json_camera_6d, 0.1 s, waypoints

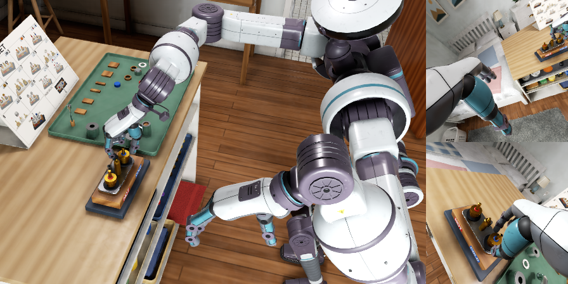R -278 30 1373, -6 72 69, -95 17 -26, 21, tips 16 30 154, 30 86 155, 9 55 87. L 39 176 837, -7 72 69, 100 9 0, 119, tips 21 14 152, 30 -130 154, 6 -130 154. Camera 1927, 6 -73 -68
{"right": {"position": [-0.278, 0.030, 1.373], "rotation": [0.306, 0.670, -0.676, -0.950, 0.168, -0.264], "gripper": 0.021, "thumb": [0.016, 0.030, 0.154], "index": [0.030, 0.086, 0.155], "middle": [0.009, 0.055, 0.087]}, "left": {"position": [0.039, 0.176, 0.837], "rotation": [0.059, -0.684, 0.727, 0.996, 0.091, 0.005], "gripper": 0.119, "thumb": [0.021, 0.014, 0.152], "index": [0.030, -0.130, 0.154], "middle": [0.006, -0.130, 0.154]}}

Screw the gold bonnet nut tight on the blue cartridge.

{"right": {"position": [-0.278, 0.030, 1.373], "rotation": [0.303, 0.670, -0.678, -0.951, 0.167, -0.260], "gripper": 0.000, "thumb": [0.006, 0.047, 0.153], "index": [0.039, 0.069, 0.153], "middle": [0.009, 0.055, 0.087]}, "left": {"position": [0.039, 0.176, 0.837], "rotation": [0.059, -0.682, 0.729, 0.996, 0.089, 0.003], "gripper": 0.119, "thumb": [0.021, 0.014, 0.152], "index": [0.030, -0.130, 0.154], "middle": [0.006, -0.130, 0.154]}}
